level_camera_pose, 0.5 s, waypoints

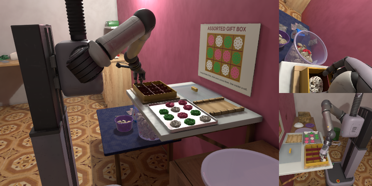R -16 338 1157, 0 100 0, 48 0 88, 27, tips 12 12 105, 12 66 106, 5 37 58, -8 34 52. Base. Camera 382, -1 32 95, 100 4 0
R496585539500600500548500588027t500500500i500500500m500500500r500500500 B500500500

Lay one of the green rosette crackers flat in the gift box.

R501578524500600499547500588030t500498500i500502500m500500505r500500503
